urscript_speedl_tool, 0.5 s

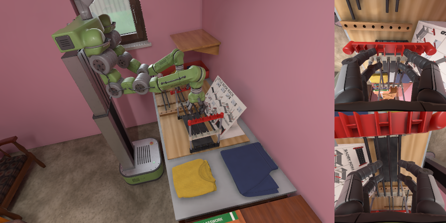R 94 660 730, 0 100 0, -99 0 -16, 33, tips 19 -24 146, 18 25 146, -18 25 147, -18 -25 147. L 35 704 1062, 9 96 -27, 98 -3 19, 57, tips 18 36 147, 18 -37 147, -18 -27 146, -18 26 146. Base. Camera 952, -9 66 75, 99 13 0

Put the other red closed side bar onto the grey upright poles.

speedl(in_tool([0.000, 0.000, 0.000, 0.00, 0.00, 0.00]), a=5) # right
rq_move(188) # right
set_thumb([0.000, 0.000, 0.000]) # right
set_index([0.000, 0.000, 0.000]) # right
set_middle([0.000, 0.000, 0.000]) # right
set_ring([0.000, 0.000, 0.000]) # right
speedl(in_tool([-0.168, 0.023, -0.119, 0.00, 0.00, 0.00]), a=5) # left
rq_move(169) # left
set_thumb([0.000, -0.005, 0.001]) # left
set_index([0.000, 0.007, -0.001]) # left
set_middle([0.000, 0.007, 0.000]) # left
set_ring([0.000, -0.007, 0.000]) # left
set_base([0.000, 0.000, 0.000])
